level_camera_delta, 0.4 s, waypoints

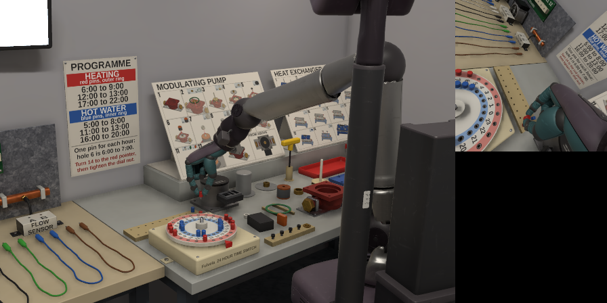R -62 488 1302, 0 100 1, -96 0 28, 0, tips 15 36 124, 16 55 125, 7 44 65, -10 41 58, -21 40 53. Base. Camera 585, 0 28 96, 100 -1 0

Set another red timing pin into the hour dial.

R548506438500464500501t501511496i501489496m500501498r500501499l500501499
